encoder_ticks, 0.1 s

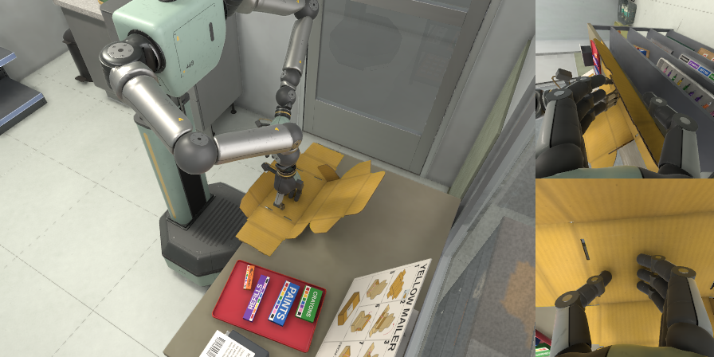R joints 82 25 -105 93 -71 -8 70, 503 -105 860, 0 2 -100, 4 100 2, 36, tips 0 -28 143, 23 25 146, 0 26 146, -23 25 146. L joints 53 58 -110 121 8 -4 41, 387 22 893, 31 -84 -44, -7 44 -90, 54, tips 0 36 145, 23 -36 147, 0 -36 147, -23 -35 146. Torso joints 799. Base. Camera 888 -810 1934, -35 54 -77, 86 52 -3
2979,2335,857,3111,1238,1953,2845,36,0,-28,143,23,25,146,0,26,146,-23,25,146,2657,2708,796,3427,2141,1999,2511,54,0,36,145,23,-36,147,0,-36,147,-23,-35,146,799,0,0,2048

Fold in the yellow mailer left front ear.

2969,2335,852,3105,1250,1949,2835,39,0,-29,145,23,27,147,0,28,147,-23,26,147,2745,2725,789,3405,1999,2067,2550,55,0,36,145,23,-36,147,0,-36,147,-23,-36,147,798,0,0,2048
